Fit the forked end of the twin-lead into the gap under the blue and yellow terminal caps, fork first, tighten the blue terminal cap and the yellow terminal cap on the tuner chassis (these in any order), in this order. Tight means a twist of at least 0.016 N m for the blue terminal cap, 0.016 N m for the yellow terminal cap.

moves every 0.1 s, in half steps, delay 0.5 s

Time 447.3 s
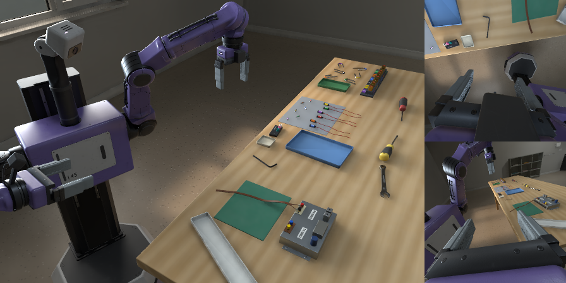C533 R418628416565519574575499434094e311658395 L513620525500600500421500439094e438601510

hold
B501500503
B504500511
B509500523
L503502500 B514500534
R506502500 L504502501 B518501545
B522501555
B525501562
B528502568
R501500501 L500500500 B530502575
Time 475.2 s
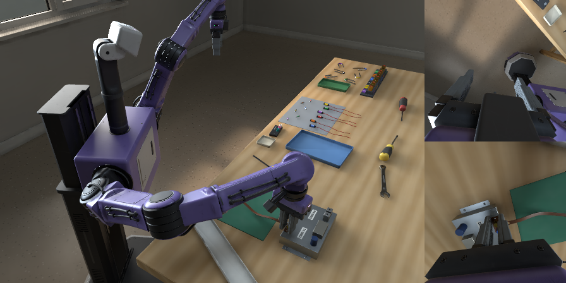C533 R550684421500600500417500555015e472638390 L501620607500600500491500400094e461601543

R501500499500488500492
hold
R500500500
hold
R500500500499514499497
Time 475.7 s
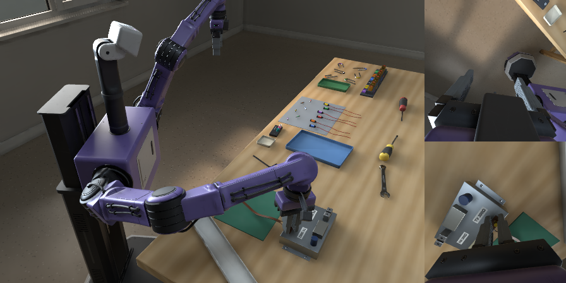C533 R552684421499600500405499470015e473636392 L501620607500600500491500400094e461601543

R497500500499538499504
R496500499500568500500
R493500499500594500500
R492500500500610500500
R492500503500618500500
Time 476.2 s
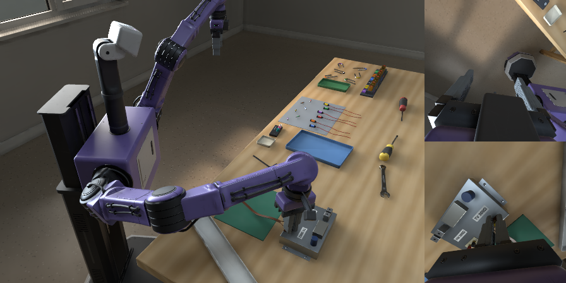C533 R552684421499600500406499465009e473636393 L501620607500600500491500400094e461601543

R490500504500622500500
R492500506500620500500
R493500507500612500500
R496500507501598501500
R496500507501578501500
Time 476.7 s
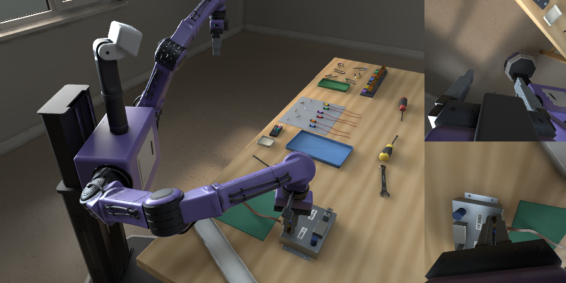C533 R550684421500600500404500529009e473637391 L501620607500600500491500400094e461601543

R497500506501554501500
R497500503500530500500
hold
R499500501500504500500
hold
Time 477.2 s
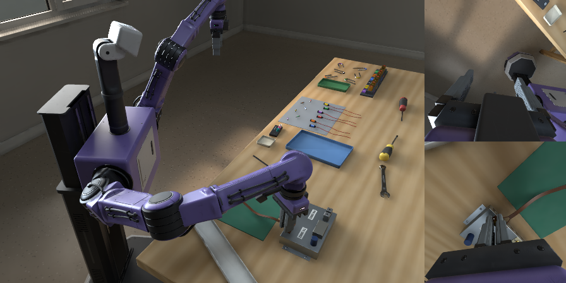C533 R549684422500600500462500593009e472638390 L501620607500600500491500400094e461601543

hold
R499500501500512500500
R500500503500522500500
R500500503500520500500
hold
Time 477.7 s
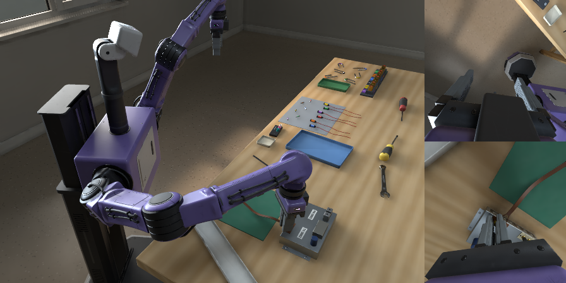C533 R549684422500600500481500598009e472638389 L501620607500600500491500400094e461601543

R499500501
hold
hold
R499500501500500500510
R499500501501500501507
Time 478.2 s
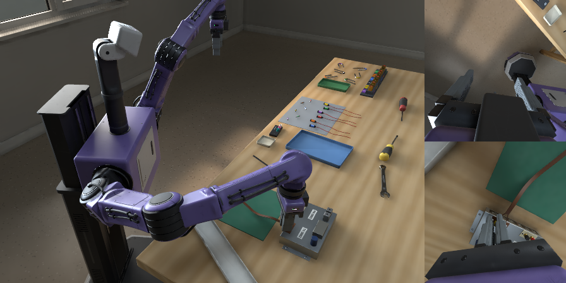C533 R549684423500600500491500600009e472639390 L501620607500600500491500400094e461601543

hold
hold
hold
R500492500
R500482500499496499500
R503478500499480499500
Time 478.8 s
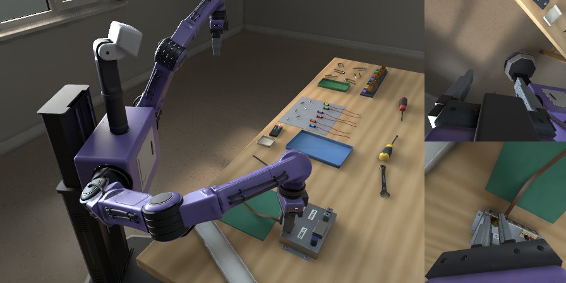C533 R549684423500600500492500600016e472639390 L501620608500600500491500400094e461601543

R507482501500456500500
R513488504500420500500
R516492507500392500500
R516496512500372500500
R514498517500366500500
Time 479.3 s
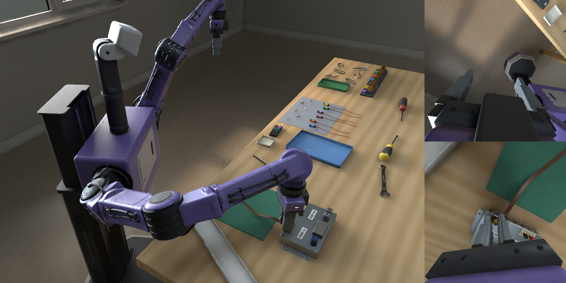C533 R549682423500600500490500599016e472638390 L501620607500600500491500400094e461601543

R512500520500364500500
R507500521500368500500
R502504518500382500500
R499506516500400500500
R499506510500430500500
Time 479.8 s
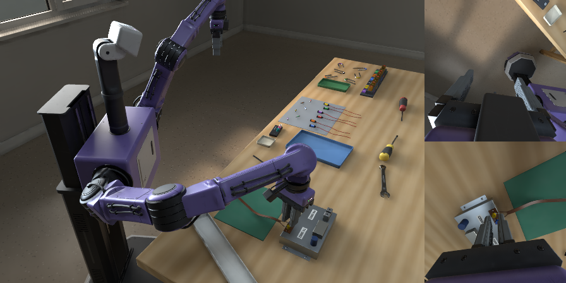C533 R552680424500600500425500566016e474636394 L501620607500600500491500400094e461601543

R499506507500458500500
R499510501500482500500
R499514501
R500514500
R500512500
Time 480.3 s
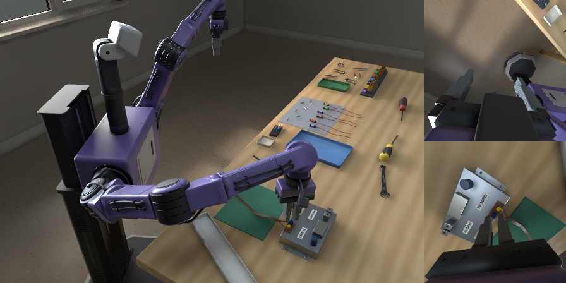C533 R553681429500600500403500477016e476635397 L501620608500600500491500400094e461601543

R500508500
hold
hold
hold
R499500499500500500492
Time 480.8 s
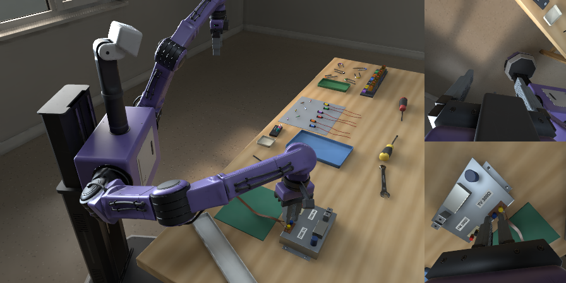C533 R553684429500600500406500465016e476635397 L501620607500600500491500400094e461601543

hold
hold
hold
R501500499500514500500
R503500500500540500500
R506500500500572500500
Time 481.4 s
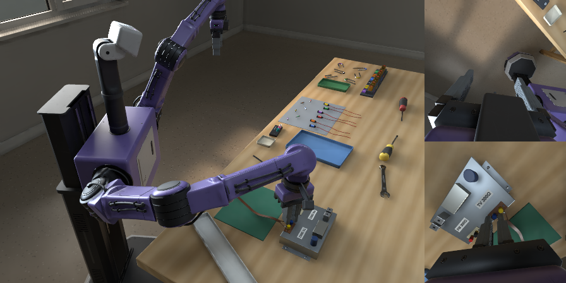C533 R553684429500600500406500465014e476636397 L501620608500600500491500400094e461601543

R508500500500600500500
R510500498500618500500
R510500496500626500500
R508500494499628499500
R507500493499628499500
R504500493500620500500
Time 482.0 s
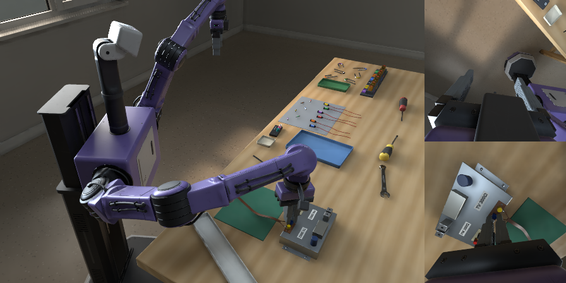C533 R553684429500600500401500487009e476636397 L501620608500600500491500400094e461601543

R501500493500606500500
R500500494500582500500
R500500497500556500500
R499500499500532500500
hold
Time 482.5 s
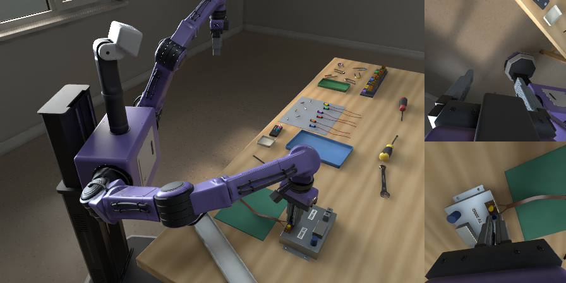C533 R556684428500600500435500576009e478638398 L501620608500600500491500400094e461601543

R499500501500504500506
hold
hold
hold
R500500500500482500500
